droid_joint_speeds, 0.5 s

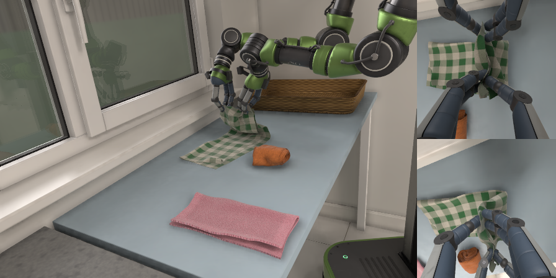R joints 7 10 94 32 -80 127, 568 -226 907, -1 0 -100, -68 -73 1, 0, tips 0 -15 145, 12 1 146, -12 3 146. L joints -37 14 85 37 -81 74, 495 -168 907, 38 -23 -90, -68 -73 -10, 0, tips 0 7 145, 12 -5 148, -12 -9 144. Torso joints 709. Base. Camera 555 957 1231, 7 -93 -35, -99 -3 -12

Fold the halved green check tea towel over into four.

[-0.30, 0.37, -0.81, -0.04, 0.53, 0.03, 1.00, 0.000, 0.000, 0.000, 0.000, 0.000, 0.000, 0.000, 0.000, 0.000, 0.39, 0.14, -0.49, 0.10, 0.02, -0.53, 1.00, 0.000, 0.003, 0.002, 0.000, -0.002, 0.002, 0.000, -0.003, 0.001, 0.000, 0.000, 0.000, 0.000]
